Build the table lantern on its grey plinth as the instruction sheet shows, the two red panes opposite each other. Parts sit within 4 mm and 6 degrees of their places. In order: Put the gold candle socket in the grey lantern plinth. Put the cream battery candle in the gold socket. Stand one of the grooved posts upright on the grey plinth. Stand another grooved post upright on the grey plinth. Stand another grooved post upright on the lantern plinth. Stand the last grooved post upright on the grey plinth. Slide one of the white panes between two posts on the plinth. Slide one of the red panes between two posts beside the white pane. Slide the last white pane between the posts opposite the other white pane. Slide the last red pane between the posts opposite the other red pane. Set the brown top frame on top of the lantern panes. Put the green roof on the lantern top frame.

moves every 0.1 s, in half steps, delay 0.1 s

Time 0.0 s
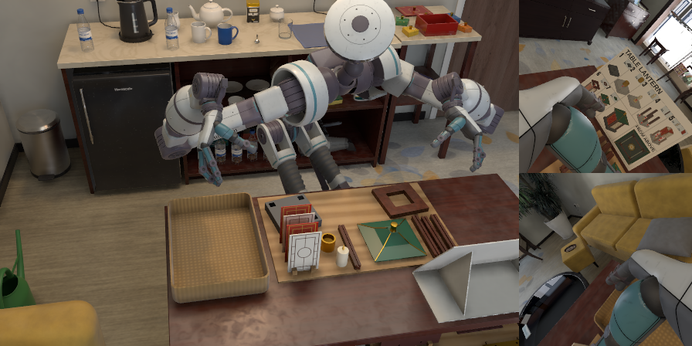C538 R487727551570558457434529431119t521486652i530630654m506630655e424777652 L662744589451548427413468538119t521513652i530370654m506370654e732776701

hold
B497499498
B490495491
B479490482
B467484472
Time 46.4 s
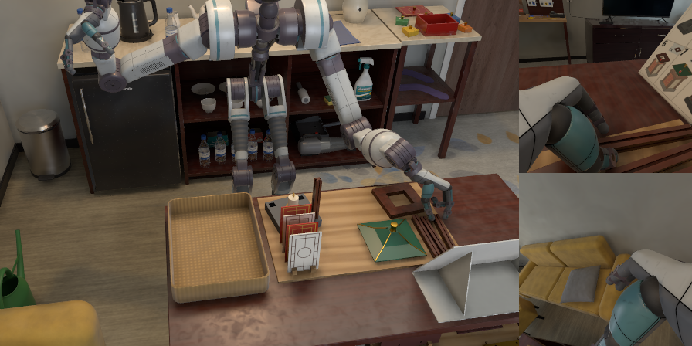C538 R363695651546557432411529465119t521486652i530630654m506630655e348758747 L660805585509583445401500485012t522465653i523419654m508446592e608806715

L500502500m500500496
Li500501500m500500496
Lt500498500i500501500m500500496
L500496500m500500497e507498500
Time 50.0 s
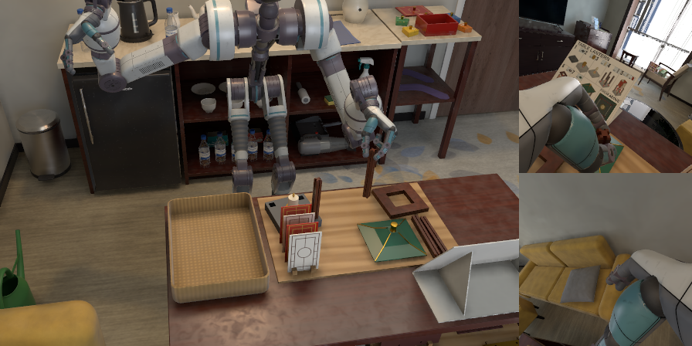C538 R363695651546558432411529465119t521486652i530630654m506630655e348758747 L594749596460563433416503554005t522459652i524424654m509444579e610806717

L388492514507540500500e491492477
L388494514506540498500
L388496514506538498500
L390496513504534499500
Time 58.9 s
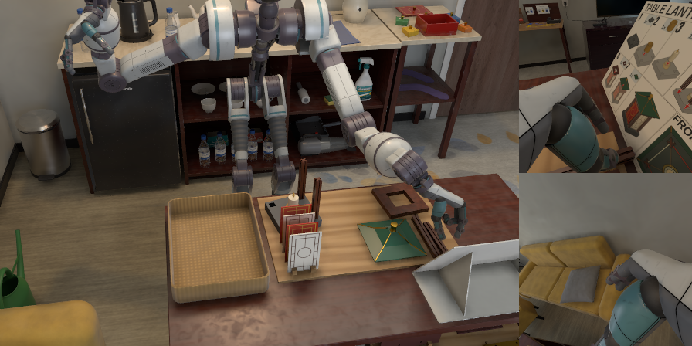C538 R363695651546557432411529465119t521486652i530630654m506630655e348758747 L656791544509588454402500480016t522467653i523417654m509446593e601773673

L501534484508500502500
L500518493
hold
hold
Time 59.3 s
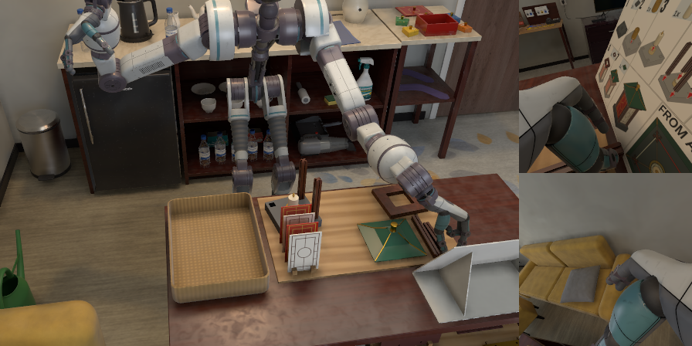C538 R363695651546557432411529465119t521486652i530630654m506630655e348758747 L657796539508592461402500480016t522467653i523417654m509446593e600763666

hold
L501522497498498501500
L501542494498496501500t500497500
L501554494t500498499
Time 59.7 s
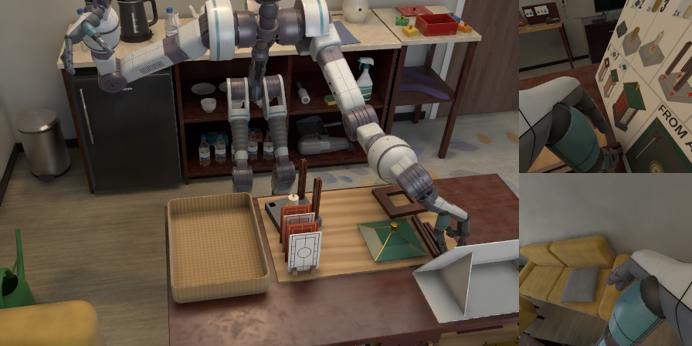C538 R363695651546557432411529465119t521486652i530630654m506630655e348758747 L657797539508591460402500480016t522467653i523417654m509446593e600763666

L501544497t500495499i500503500m500500498
L500528500t500499500i499500500m499500500
Lt500501500i500499500m500500501
Lt500498500i501503500m500500499
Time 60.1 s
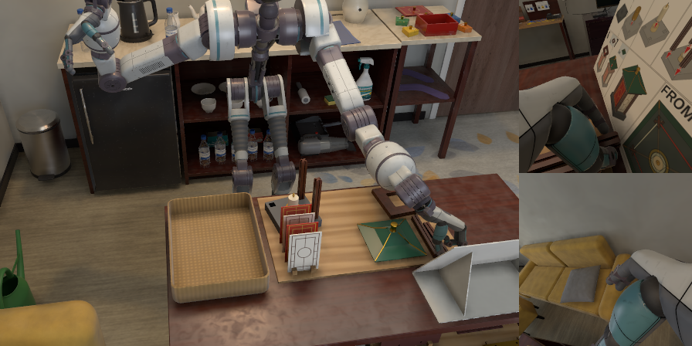C538 R363695651546557432411529465119t521486652i530630654m506630655e348758747 L657806538508591460402500478011t522463653i523419655m508446592e598763666

Lt499500500i500501500m500500501
Lt500497500i500503500
Lt500497500i500504500m500500501
hold
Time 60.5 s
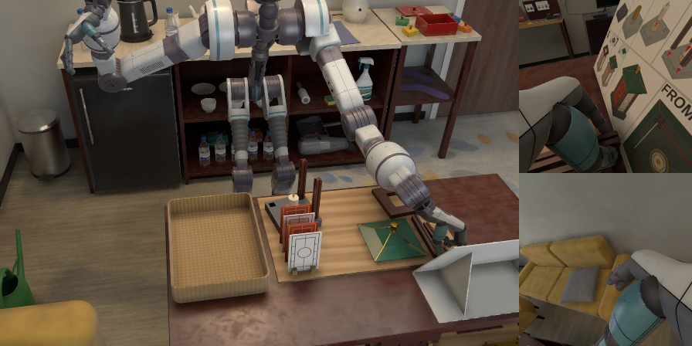C538 R363695651546557432411529465119t521486652i530630654m506630655e348758747 L657806538508591460402500478009t522462653i523420655m508446593e598763666

Lt499497500i500504500
Lt499500500i500501500
Lt500497499i500504499m500500497
Lm500501496
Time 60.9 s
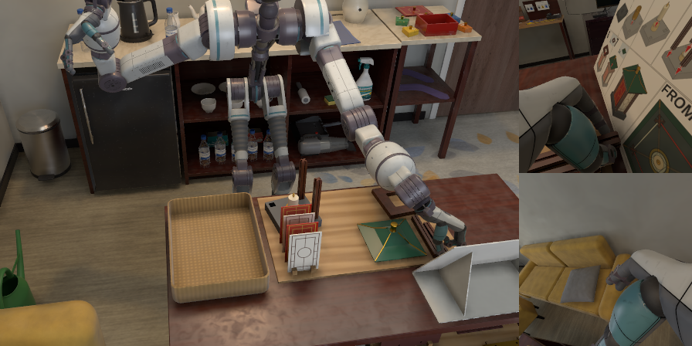C538 R363695651546557432411529465119t521486652i530630654m506630655e348758747 L657806538508591460402500478007t521461653i523423655m509446593e598763666

L500496500t501495499i501504499m500500496
L500480500m500500496
L500458500m500500496
L501434502m500500496
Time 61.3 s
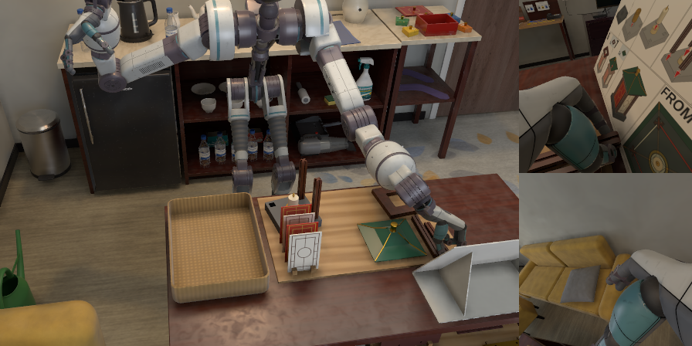C538 R363695651546557432411529465119t521486652i530630654m506630655e348758747 L657804538508591460402500478005t522460653i524423655m509446587e598763666

L501420502
L499412503492500498500
L499412503483500497500i500504499m500499498
L499414506479500495500
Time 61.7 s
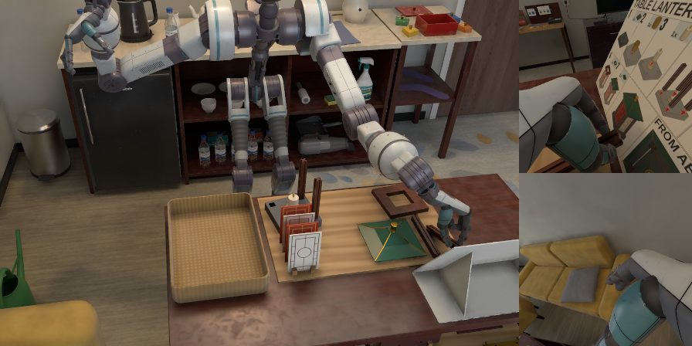C538 R363695651546557432411529465119t521486652i530630654m506630655e348758747 L657788538509590457402499479005t522460653i524423655m509446584e600762665

L501410504479500495500e515516514
L498414504479500495500e514512513
L499422503479500495500e511508509
L499436503483500497500e507506507
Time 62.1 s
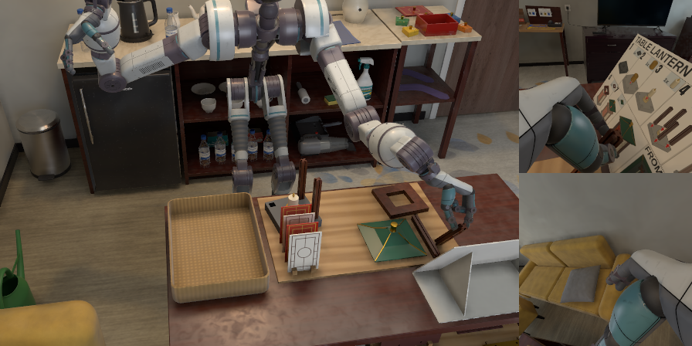C538 R363695651546557432411529465119t521486652i530630654m506630655e348758747 L657770538512582444402500479006t522460653i524423655m509445583e602766669

L501450502486500497500
L501474502
L500490500
L500500500
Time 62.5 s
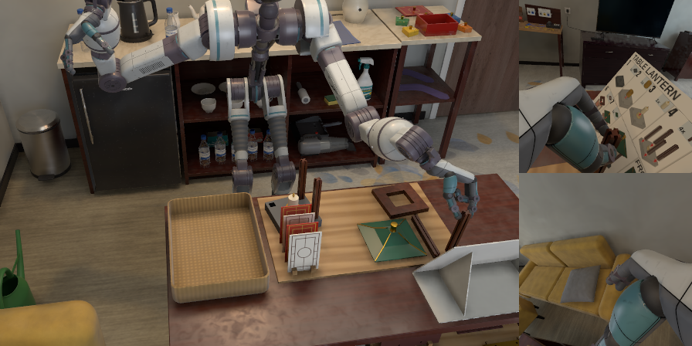C538 R363695651546557432411529465119t521486652i530630654m506630655e348758747 L657761538513577438402500479006t522460653i524423655m509445583e603767670

hold
hold
L500476500500502500500t501493498i501507498
L500452500500506500500t502489497i502511497m500500499
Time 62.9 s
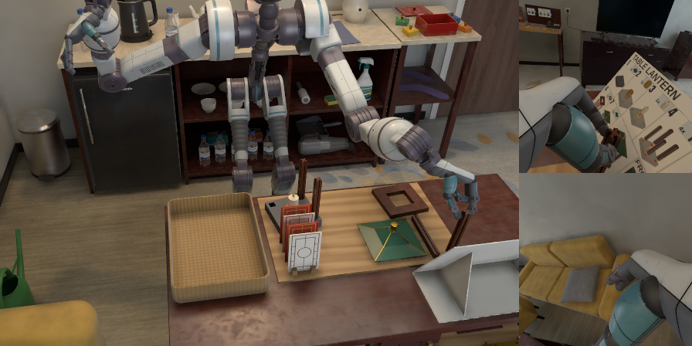C538 R363695651546557432411529465119t521486652i530630654m506630655e348758747 L657761538513577438402500479006t522460653i524424655m509445583e603767670

L500424500500510500500m500500497
L497414502500514500500
L489398505500516500500
L478392508500520500500m500499499e515462487
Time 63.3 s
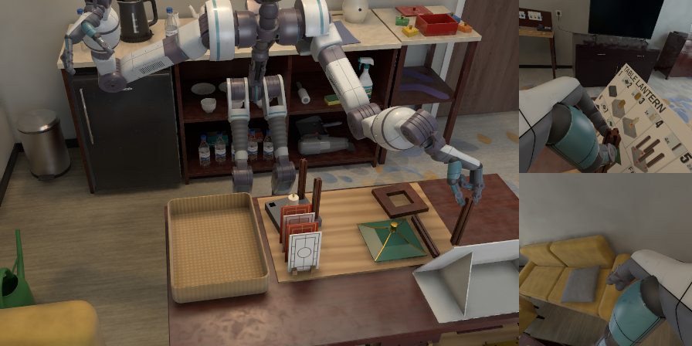C538 R363695651546557432411529465119t521486652i530630654m506630655e348758747 L657746538509577437401500486005t522460653i524424655m509445580e605762668

L461394510498522501500e510468490
L445402516498522501500e503476491
L426422519500524500500
L411438522500526500500
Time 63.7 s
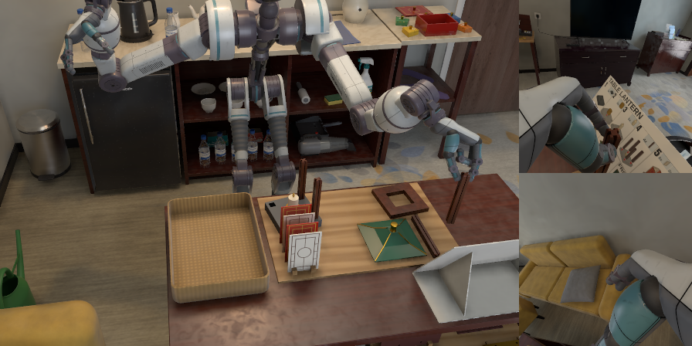C538 R363695651546557432411529465119t521486652i530630654m506630655e348758747 L647726541499577436400500501005t522460653i524424655m509444579e606756665

L399458523500528500500
L393472525500528500500e495518506
L389488526501528502500e509520513
L390498527501528502500e504524512
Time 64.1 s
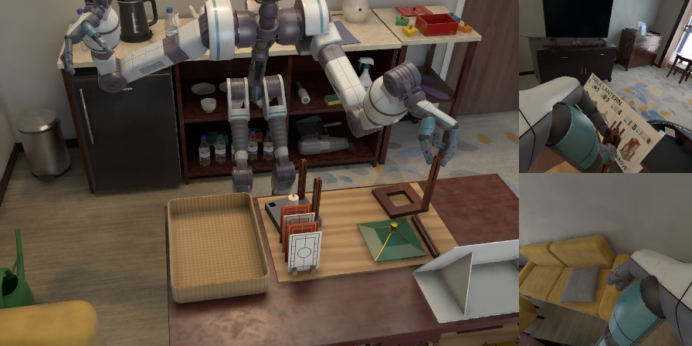C538 R363695651546557432411529465119t521486652i530630654m506630655e348758747 L627717546488577437402501519005t522460653i524424655m509444579e603758665

L390502527501530502500e484528509
L387500527501532502500e492522510
L386500525501532502500e505514511
L389502526501530502500e500514507
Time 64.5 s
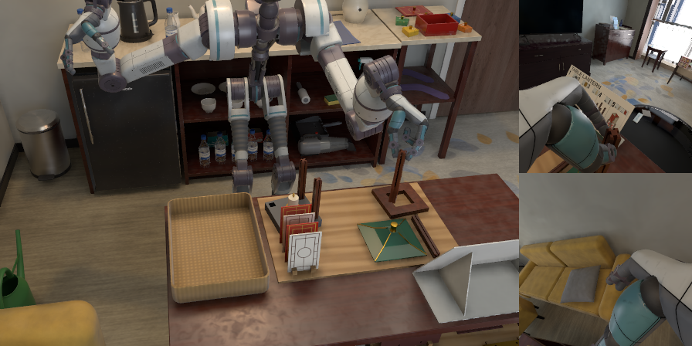C538 R363695651546557432411529465119t521486652i530630654m506630655e348758747 L604717552476577441408500538005t522460653i524424655m509444579e603763668

L389502526501530502500e488516504
L386502525501532502500e501506504
L386502525501532502500e502504503
L389502526501530502500e493504500
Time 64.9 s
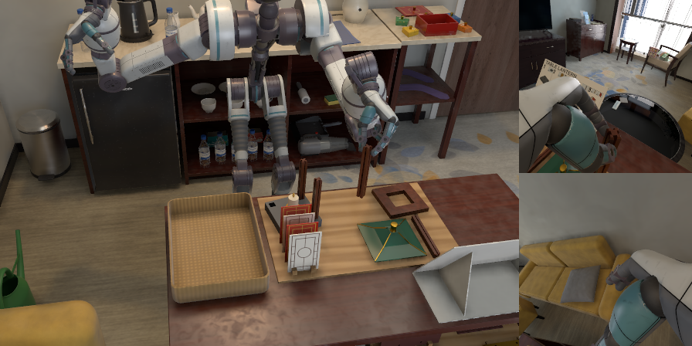C538 R363695651546557432411529465119t521486652i530630654m506630655e348758747 L581717557464577447418501557005t522460653i524424655m509444579e603765669

L389504526501530502500e500500500
L386504525501528502500e499498498
L389514526501528502500e490506500
L391526524499528503500e498508504
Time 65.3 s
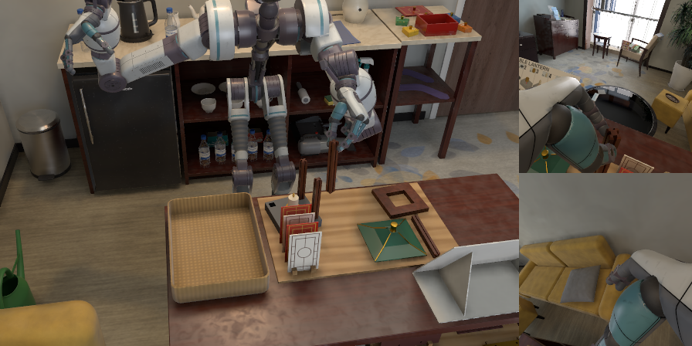C538 R363695651546557432411529465119t521486652i530630654m506630655e348758747 L558718563455577455430501571005t522460653i524424655m509444579e603765669

L398544522499528503500e502518511
L409562519501526502500e493534517
L424582516501524502500e485552527
L439592510500522500500e489558537
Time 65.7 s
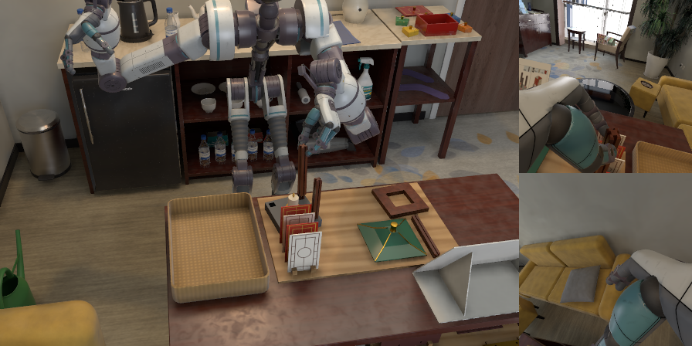C538 R363695651546557432411529465119t521486652i530630654m506630655e348758747 L538727568447577464444500583005t522460653i524424655m509444579e601769670

L461596507500518500500e500558542
L478588503499516503500e504552541
L491576501499512503500e509542538
L497562499501510502500
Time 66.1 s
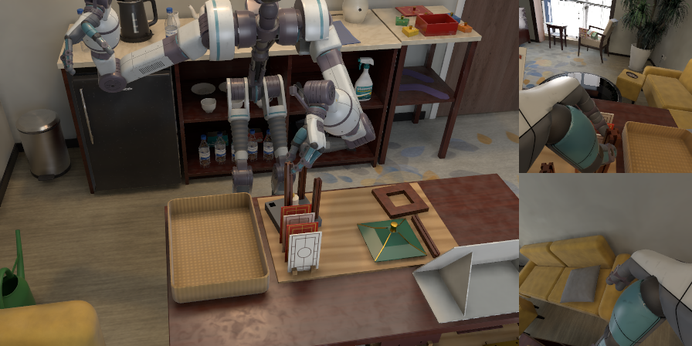C538 R363695651546557432411529465119t521486652i530630654m506630655e348758747 L530745569443577471455500589005t522460653i524424655m509444579e600779678

L500542500500506500500
L500528500
L500518500500502500500
L500516500500502500500
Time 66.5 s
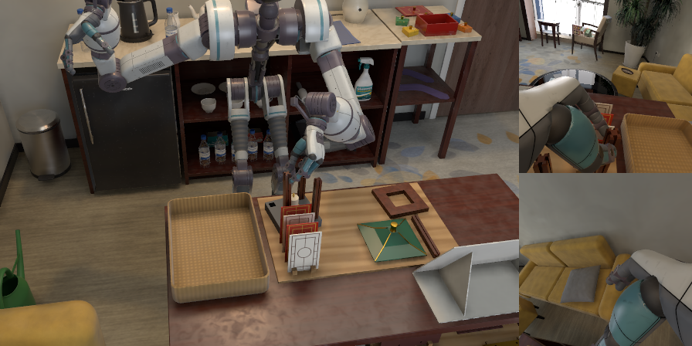C538 R363695651546557432411529465119t521486652i530630654m506630655e348758747 L530754570442577473458500591005t522460653i524424655m509444579e602784682

L502514499
L500512500
L500510500
L498510501
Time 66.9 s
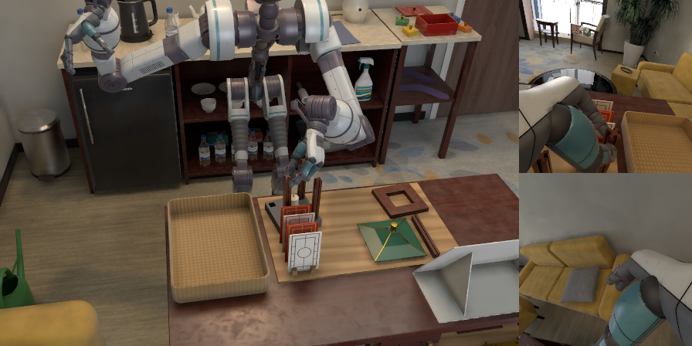C538 R363695651546557432411529465119t521486652i530630654m506630655e348758747 L530756570442577473459500591005t522460653i524424655m509444579e602786684

L500508500
hold
hold
hold
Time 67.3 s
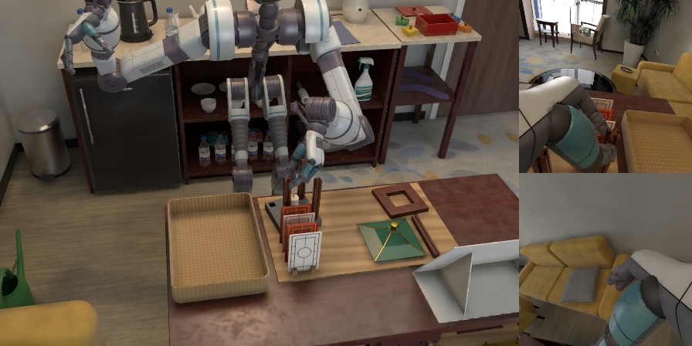C538 R363695651546557432411529465119t521486652i530630654m506630655e348758747 L530758570442577473459500591005t522460653i524424655m509444579e602787684

L501504502498500504500
L501510502498498508500
L501516502497498507500
L500514500
L498516501
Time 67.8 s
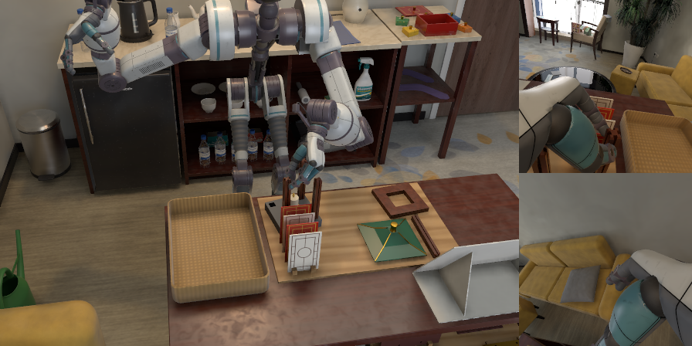C538 R363695651546557432411529465119t521486652i530630654m506630655e348758747 L530759570439574472458500591005t522460653i524424655m509444579e601789687

L498516501
L500516500
L502522499
L499524498
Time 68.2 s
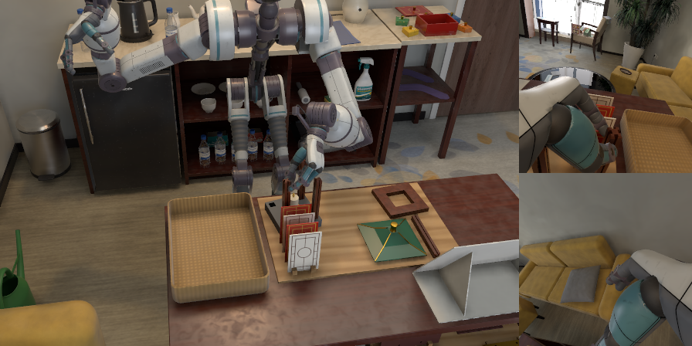C538 R363695651546557432411529465119t521486652i530630654m506630655e348758747 L530762570439574471458500591005t523459653i524424655m509444579e601791688

L499524498
L498522501
L500520500
L500516500
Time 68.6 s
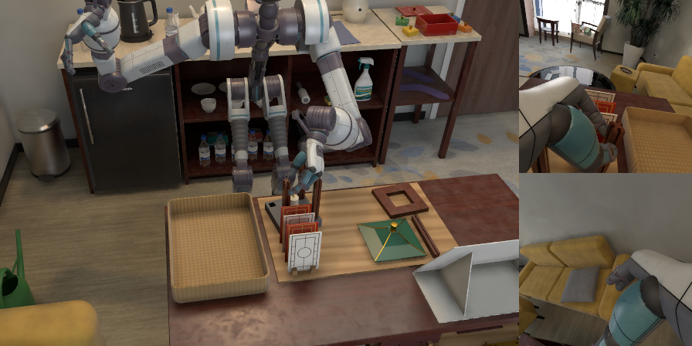C538 R363695651546557432411529465119t521486652i530630654m506630655e348758747 L530765570439574471458500591005t523460653i524424655m509444579e601792690

hold
hold
L500498500
L500490500
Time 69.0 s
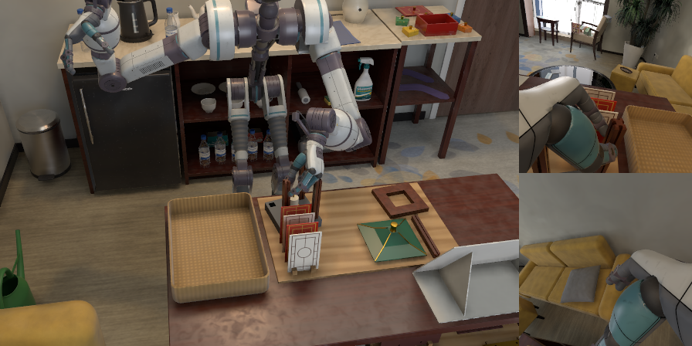C538 R363695651546557432411529465119t521486652i530630654m506630655e348758747 L530766570439574471458500591005t523459653i524424655m509444579e601793691

L500490500501500504500
L502492499
L501498502501502504500
hold
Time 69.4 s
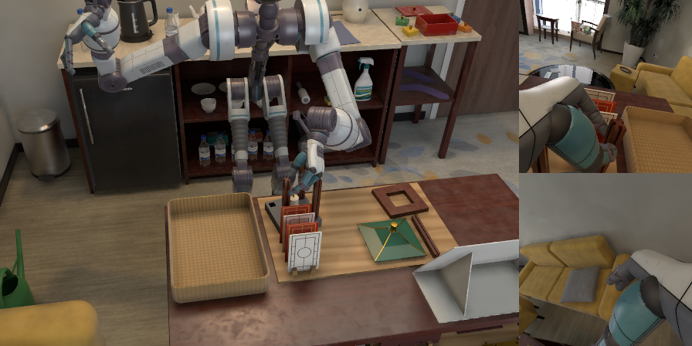C538 R363695651546557432411529465119t521486652i530630654m506630655e348758747 L530765570438573472458499591005t523459653i524424655m509444579e601793690

hold
hold
L502500499498498501500
L502500499498496501500
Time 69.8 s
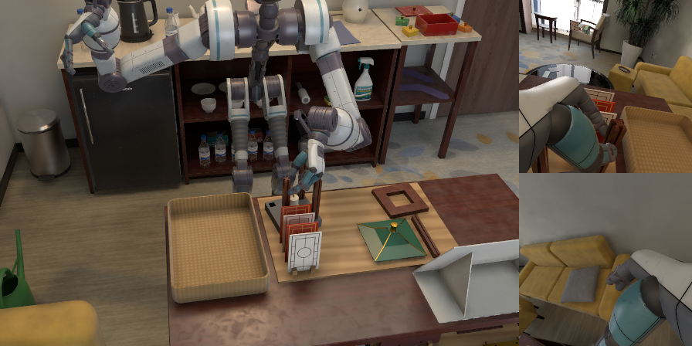C538 R363695651546557432411529465119t521486652i530630654m506630655e348758747 L530765570437572472459499591005t523459653i524424655m509444579e601793690

L500508500
L500514500e505504507
L500520500e507506510
L502520499
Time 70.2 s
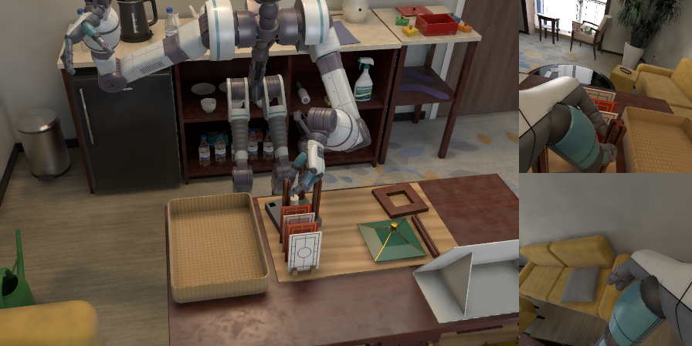C538 R363695651546557432411529465119t521486652i530630654m506630655e348758747 L530766570437572471457499590005t523459653i524424655m509444579e601794691

L499520498501500497500
L497520499503500493500
L497518499504500492500
L498518501504500492500
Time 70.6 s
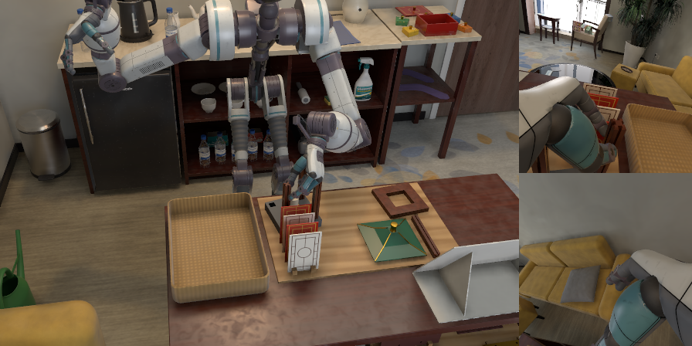C538 R363695651546557432411529465119t521486652i530630654m506630655e348758747 L530770570438573471457499590005t523459653i524424655m509444579e601794692

hold
L500504500
hold
hold
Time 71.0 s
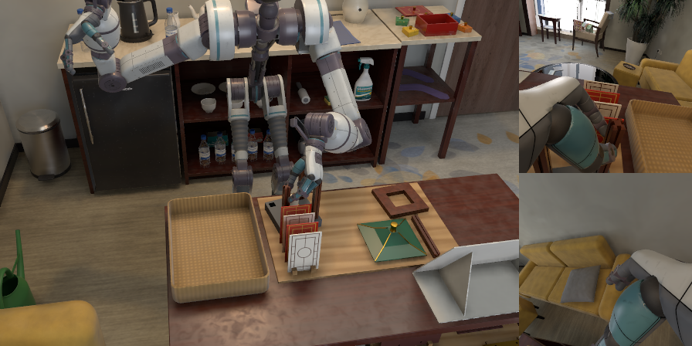C538 R363695651546557432411529465119t521486652i530630654m506630655e348758747 L530772570441576472457499590005t523459653i524424655m509444579e601794692

Lt500495499i500505499
L500502500t499500500i500501500
L500500500t500501500i500499500
hold
L500496500t500501500i500499500
L500490500i500499500
L500466500t500505500i499495500m500500501
L500440500t500505500m500499504
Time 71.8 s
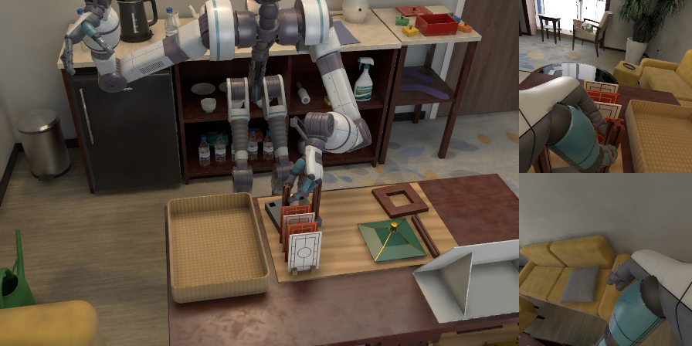C538 R363695651546557432411529465119t521486652i530630654m506630655e348758747 L530772570441576473457499590009t522462653i524422655m509444579e601794691

L506410498t499504500m500502508e506458459
L515396497m500504507e511446453
L536390492i500499500m500501507
L556398490m500499506
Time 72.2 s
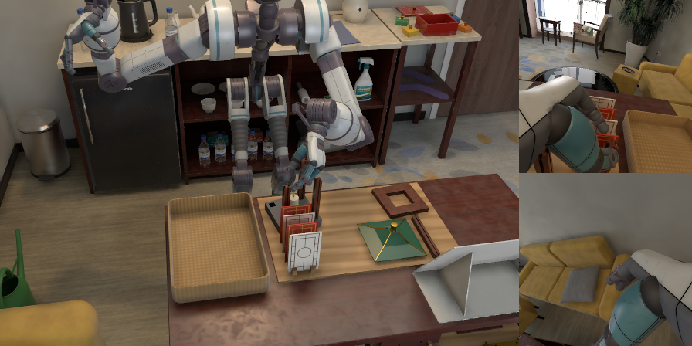C538 R363695651546557432411529465119t521486652i530630654m506630655e348758747 L532756569441576472457499590015t522466653i523417655m509446587e602786684

L580416486m500500503
L596436485500498500500m500500502
L611460482500492500500
L616474481500484500500e548478510
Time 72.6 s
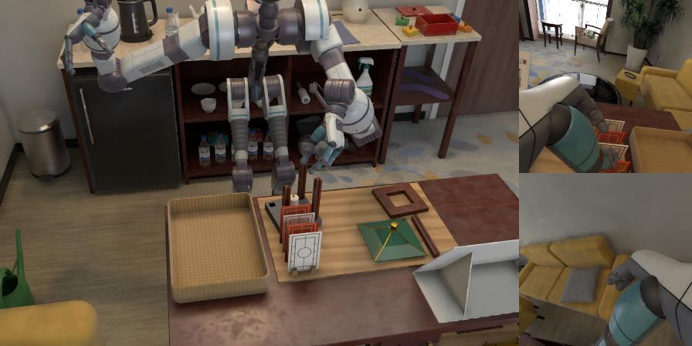C538 R363695651546557432411529465119t521486652i530630654m506630655e348758747 L546739567441576472457499590015t522467653i523416655m509446592e608776679

L617488480500478500500e547484516
L616494481500474500500e542488519
L616500481500472500500e537492518
L616500481499472498500
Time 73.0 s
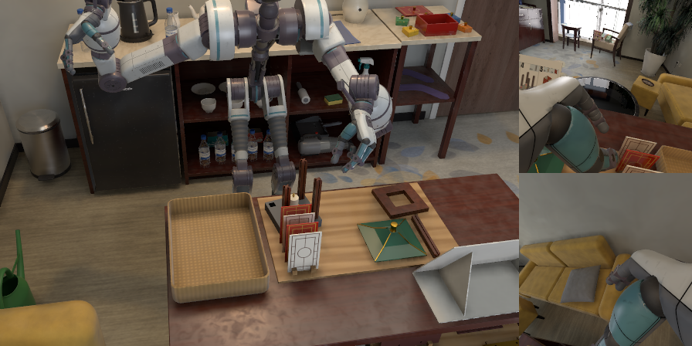C538 R363695651546557432411529465119t521486652i530630654m506630655e348758747 L569735562445576465445499584015t522467653i523416655m509446592e617773682

L616502481499470498500
L616500481499468498500
L614500482500466500500
R500500500 L616500481500466500500e525484507
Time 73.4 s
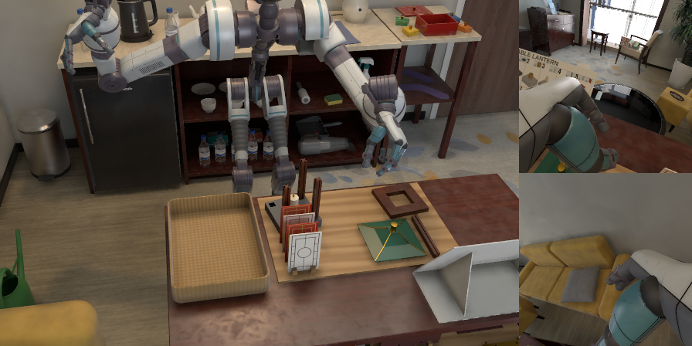C538 R363695651546557432411529465119t521486652i530630654m506630655e348758747 L593735558453576454429499571015t522467653i523416655m509446592e623771685

L616500481500464500500e523482506
L615504479499464498500e519482504
L613512480499464498500
L610522480499464498500
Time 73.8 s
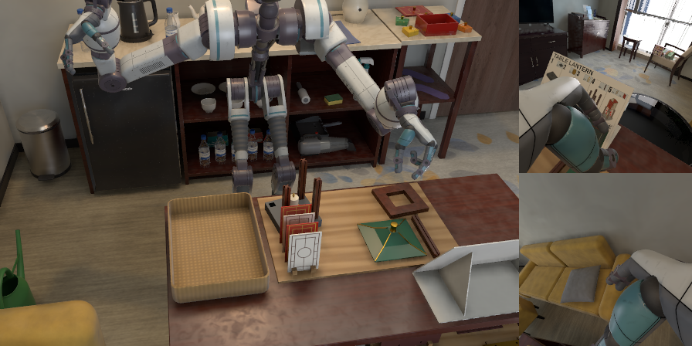C538 R363695651546557432411529465119t521486652i530630654m506630655e348758747 L617735554465576445415499552015t522467653i523416655m509446592e628768686

L604540482501464497500
L597556482501464497500
L582578485500464500500e497516509
L563596486500466500500e491526511
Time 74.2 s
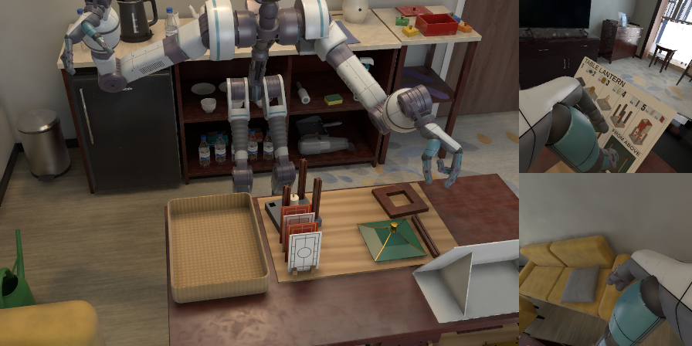C538 R363695651546557432411529465119t521486652i530630654m506630655e348758747 L639742550480576438405499530015t522467653i523416655m509446592e629767686

L540612492499466498500e479538512
L523618494499468498500e468544510
L507622495499470498500e464544508
L499624498501472497500e462542504
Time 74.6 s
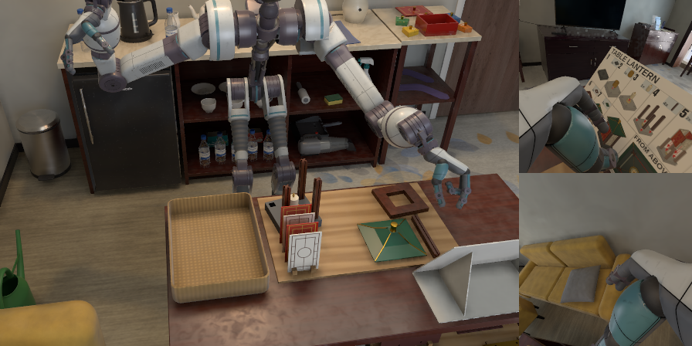C538 R363695651546557432411529465119t521486652i530630654m506630655e348758747 L650762548494576435400499508015t522467653i523416655m509446592e626773688

L494622499501474497500e459540504
L494612499500476500500e462534502
L494598499500482500500e468526500
L497576499500486500500
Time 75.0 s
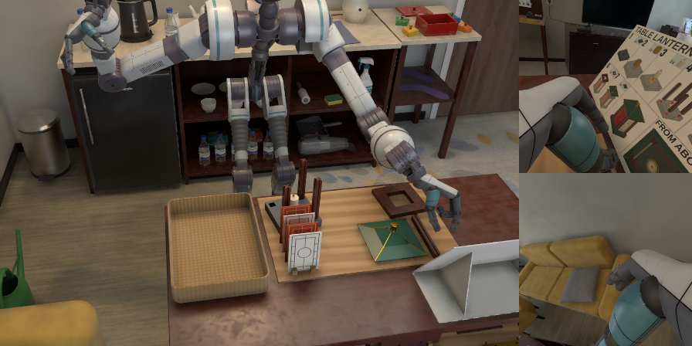C538 R363695651546557432411529465119t521486652i530630654m506630655e348758747 L651786548506576435401500490015t522467653i523416655m509446592e618781690

L498542501
L498516501
L500500500
hold
